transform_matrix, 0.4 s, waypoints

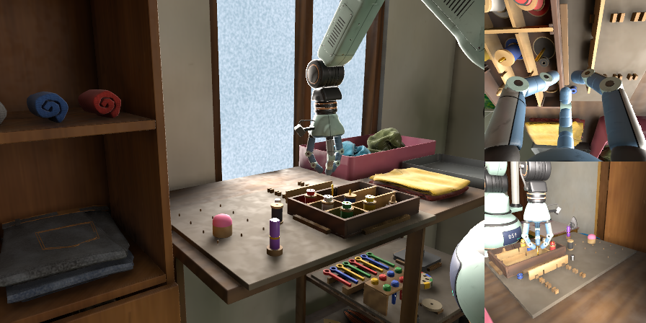R 418 -227 107, -5 -2 -100, 60 -80 -2, 20, tips 0 -18 146, 16 9 146, -15 10 146. Base. Camera 1 731 366, 57 -79 -23, -81 -59 -2
matrix: 0.797 0.602 -0.047 0.418 0.602 -0.798 -0.017 -0.227 -0.048 -0.015 -0.999 0.107; gripper: 0.020; thumb: 0.000 -0.018 0.146; index: 0.016 0.009 0.146; middle: -0.015 0.010 0.146
base: 0.000 0.000 0.000

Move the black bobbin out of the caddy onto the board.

matrix: 0.955 0.286 -0.078 0.382 0.287 -0.958 -0.007 -0.223 -0.077 -0.016 -0.997 0.085; index: 0.015 0.009 0.146; middle: -0.015 0.009 0.146
